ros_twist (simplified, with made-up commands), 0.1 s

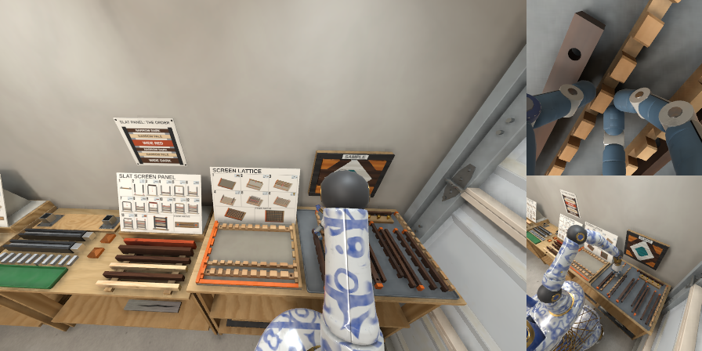R 522 -122 31, 0 0 -100, 0 -100 0, 13, tips 0 -26 147, 8 4 147, -7 4 147. Base. Camera 27 154 748, 80 3 -60, 4 -100 0

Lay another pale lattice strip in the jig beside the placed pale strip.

twist: {linear: {x: 0.000, y: 0.000, z: 0.000}, angular: {x: 0.00, y: 0.00, z: 0.00}}
gripper: {position: 0.011}
thumb: {thumb_x: 0.000, thumb_y: 0.028, thumb_z: 0.000}
index: {index_x: -0.019, index_y: -0.015, index_z: -0.007}
middle: {middle_x: 0.021, middle_y: -0.015, middle_z: -0.008}
cmd_vel: {linear: {x: 0.000, y: 0.000}, angular: {z: 0.00}}
